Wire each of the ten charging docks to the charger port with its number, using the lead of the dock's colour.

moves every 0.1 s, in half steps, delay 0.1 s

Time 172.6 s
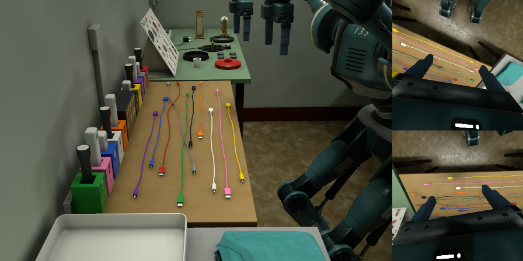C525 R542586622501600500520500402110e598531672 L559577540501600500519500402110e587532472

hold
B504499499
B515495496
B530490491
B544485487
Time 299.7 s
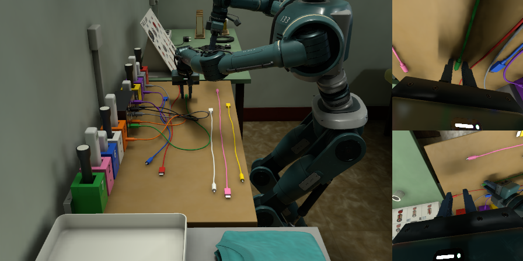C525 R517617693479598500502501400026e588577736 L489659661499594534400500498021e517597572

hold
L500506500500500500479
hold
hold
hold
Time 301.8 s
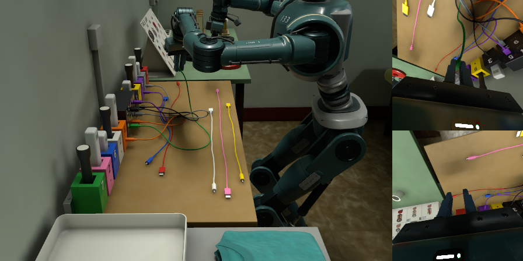C525 R517617693479598500502501400026e588577736 L484615614485594531410500456011e513576523

L485490388500478500500
L485492388499478498500
L486496386499478498500
L484496386500476500500
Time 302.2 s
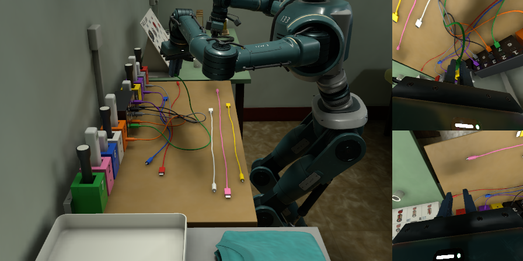C525 R517617693479598500502501400026e588577736 L480612590480594528419500442011e521576504

L484498386498476501500
L485498388498478501500e555498436
L485500388499478498500e560496439
L484502386500476500500e558498445
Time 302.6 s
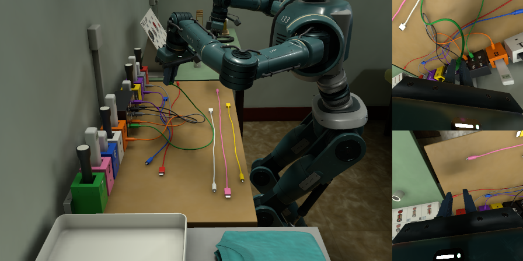C525 R517617693479598500502501400026e588577736 L477612566475594524430500429011e533576490

L484504386500476500500e558500452
L484504386500478500500
L483506387500478500500
L483510387500476500500
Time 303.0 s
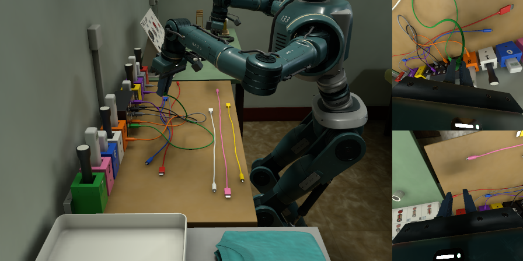C525 R517617693479598500502501400026e588577736 L474613541472594520443500418011e546576480

L483512389498476501500
L481514389498478501500
L479516390500478500500
L479524390500476500500
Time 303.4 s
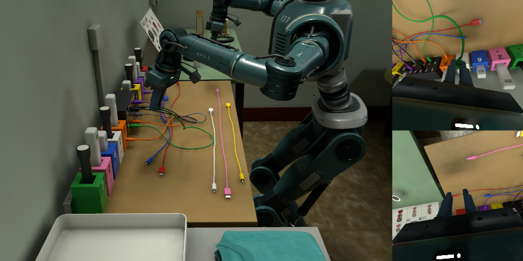C525 R517617693479598500502501400026e588577736 L470615518469594515457500410011e554577476

L480530392500476500500
L476538395500478500500
L475544399500478500500
L473556404498476501500
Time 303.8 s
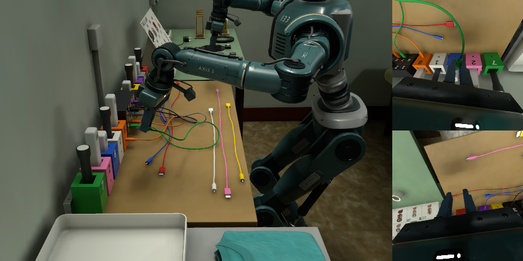C525 R517617693479598500502501400026e588577736 L466622495467594510473501404011e557578474

L470564411498476501500
L466574420500478500500e472510512
L465578431500478500500
L465576447498480501500
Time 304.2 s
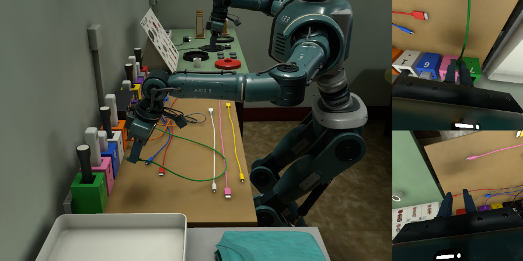C525 R517618693479598500502501400026e588577736 L460637476467594504489501401011e552581477

L469576463498482501500
L474562480
L480544493501496502500
L488522501
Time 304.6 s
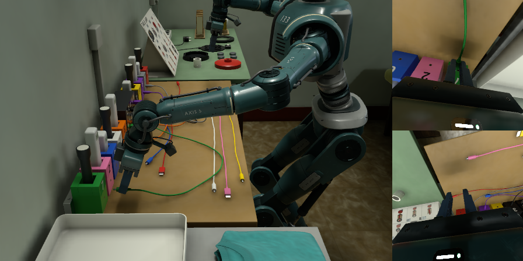C525 R517617693479598500502501400026e588577736 L453652469466594500500500400011e545586481

L496508501
hold
hold
L494500493
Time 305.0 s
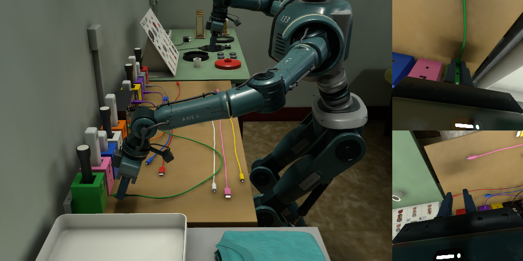C525 R517617693479598500502501400026e588577736 L453653469466594500500500400011e545587482

L490500486
L487500489
L486500495
L486500502
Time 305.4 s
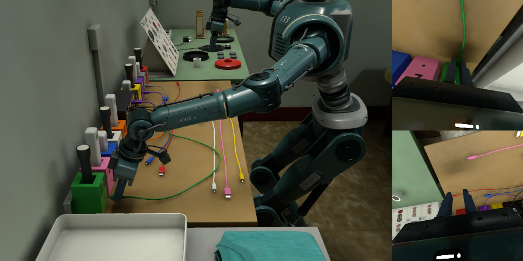C525 R517617693479598500502501400026e588577736 L450653467466594500500500400011e541588484

L487500499
L485500500
L485500500
L486500502
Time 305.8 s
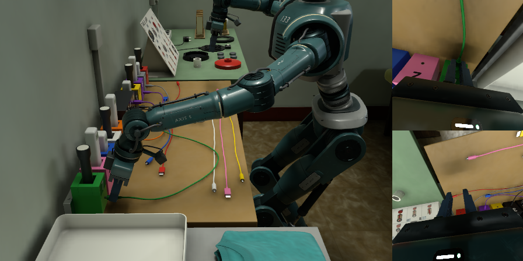C525 R517617693479598500502501400026e588577736 L448653467467594500500500400011e538588487

hold
hold
L482500503
L476500502
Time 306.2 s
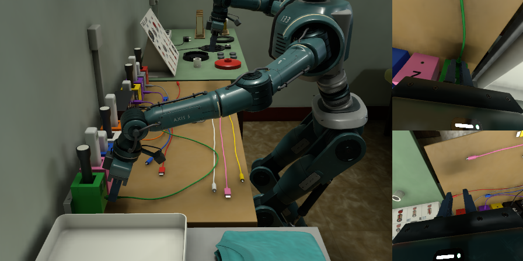C525 R517617693479598500502501400026e588577736 L448653467467594500500500400011e537588488

L476500502
hold
hold
hold
L490500503
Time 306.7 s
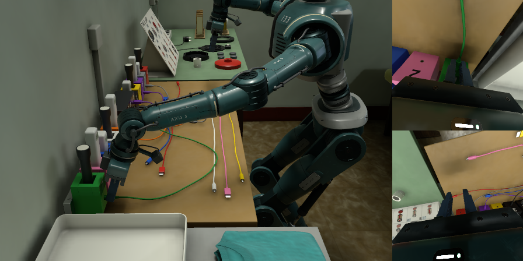C525 R517617693479598500502501400026e588577736 L447653467468595500500500400011e535588490

L497500503
L501500502
L503500503
L503500503
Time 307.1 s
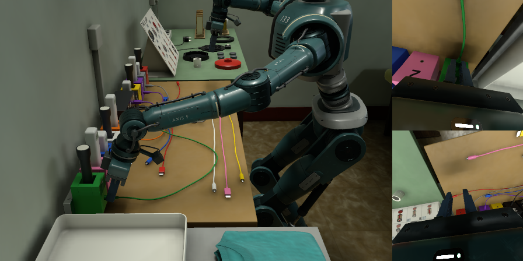C525 R517617693479598500502501400026e588577736 L447653467466594500500500400011e537588487

hold
hold
L503500503501500498515
hold
L502498501500500500500
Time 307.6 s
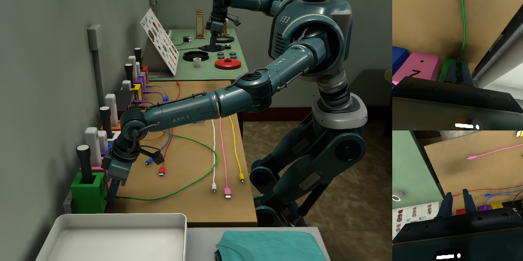C525 R517617693479598500502501400026e588577736 L447653467466594500500500400019e537588487

hold
L507488502
L517462508
L531440523500502500500
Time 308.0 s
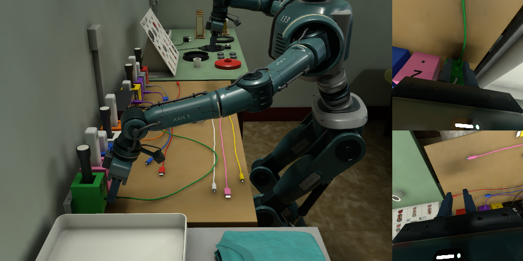C525 R517617693479598500502501400026e588577736 L448651468466594500500500400026e540587485

L543434546500506500500
L551442567500512500500
L554454581500520500500e553474467
L555466591500524500500
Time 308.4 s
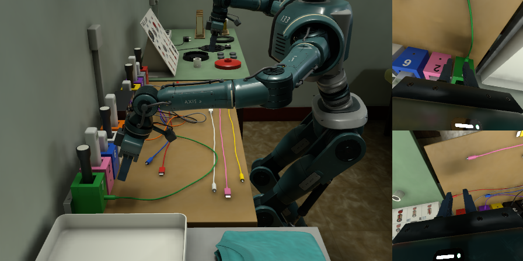C525 R517617693479598500502501400026e588577736 L457638478465594502494499400026e553581476

L555478597502526499500
L553486600501528498500
L551492600501530498500
L548494603500530500500
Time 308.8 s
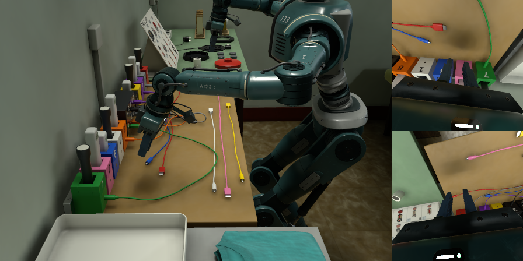C525 R517617693479598500502501400026e588577736 L470633501467594509473500404026e560579473

L548498603500528500500
L548500603501528498500
L547502601501528498500
L547502601500528500500
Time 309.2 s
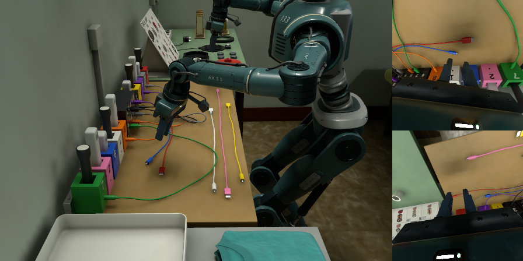C525 R517617693479598500502501400026e588577736 L479633520469594515456500410026e560579473

L547502601500526500500e477500508
L547502601502526499500e472500512
L545504602502528499500e465504515
L545506602500528500500
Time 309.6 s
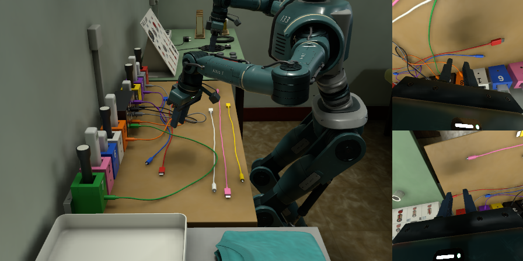C525 R517617693479598500502501400026e588577736 L490633544473594522437500422026e554580476

L545506602500528500500
L545506602500528500500
L547506601500526500500
L545506600500526500500
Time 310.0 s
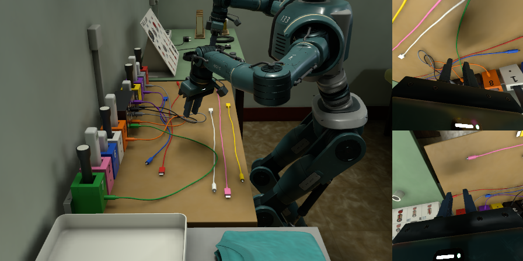C525 R517617693479598500502501400026e588577736 L499635563477594526424499435026e542583483

L545506600502528499500e434508557
L545506600499528498500
L547506601500528500500
L547510601500526500500
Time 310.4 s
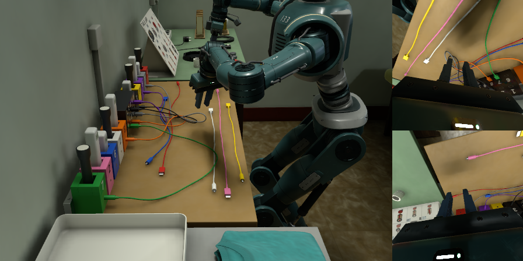C525 R517617693479598500502501400026e588577736 L510636587484594530412500453026e528585497

L547512599502526499500
L545510602502528499500
L545512602500528500500e451510598
L545514600500528500500
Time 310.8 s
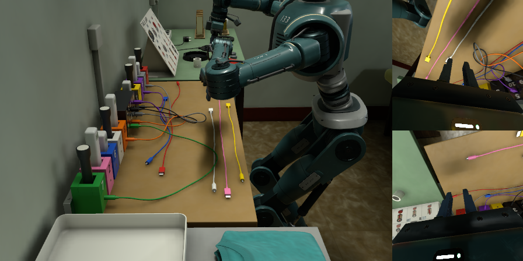C525 R517617693479598500502501400026e588577736 L518638606490594533405500469026e516589516

L547516599500526500500
L545518594500526500500
L541520586500528500500
L533520572502524499500
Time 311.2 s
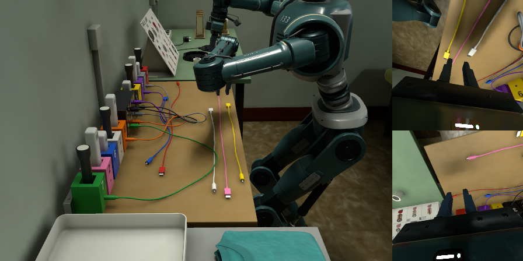C525 R517617693479598500502501400026e588577736 L528642627496594533401500488026e511592538

L527520555502518499500
L517514533502512499500
L508506514
hold
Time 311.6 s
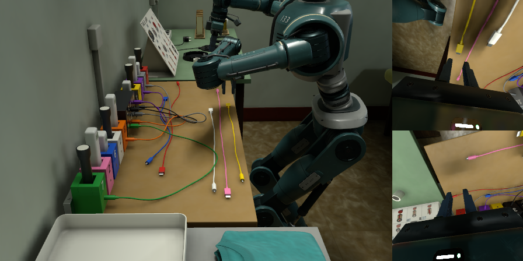C525 R517617693479598500502501400026e588577736 L533645637500594534400500501026e511595546

L500500500500500500500
hold
L499510496
L497528490
L498546486
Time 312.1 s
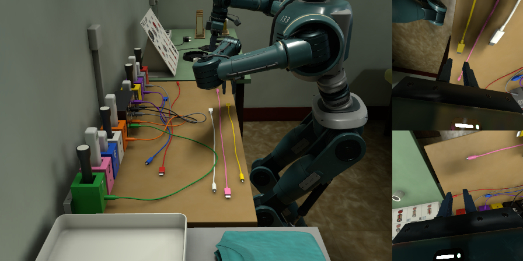C525 R517617693479598500502501400026e588577736 L533647636500594534400500501026e512596545

L496556486
L497550490e506518490
L498540494
L499524498
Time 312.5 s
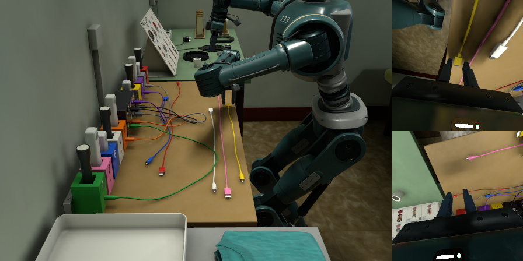C525 R517617693479598500502501400026e588577736 L532657634501594534400500501026e513600542

L500512500
hold
hold
L500508500498498501475
hold
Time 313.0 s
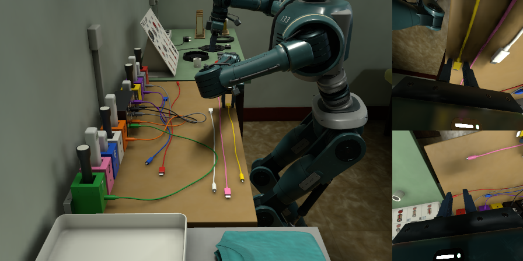C525 R517617693479598500502501400026e588577736 L532659634500594534400500501026e513601542

hold
hold
hold
hold
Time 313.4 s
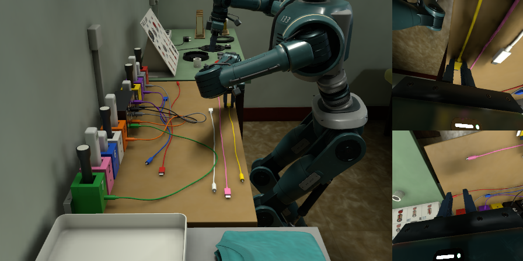C525 R517617693479598500502501400026e588577736 L533659634500594534400500500016e513601543

L496494499
L496470499
L498438501500496500500
L497412497500488500500
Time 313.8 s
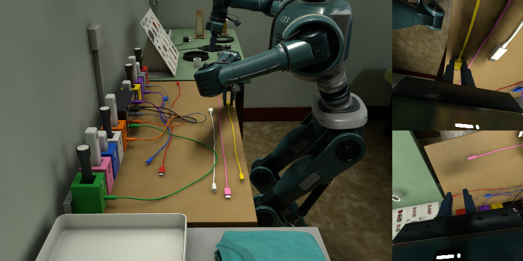C525 R517617693479598500502501400026e588577736 L532653634500594534400500499016e512598543

L492398494500478500500
L489394490500470500500
L484398486500464500500e491442496
L476400479500462500500e493440489
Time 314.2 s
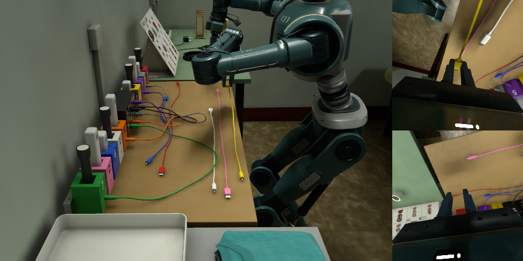C525 R517617693479598500502501400026e588577736 L529628631491594533403500475016e510587543

Re500504500 L462410467500462500500e496444478
L447426454500462500500e500458463
L432446446500462500500e505470447
L420462440500462500500e509478440
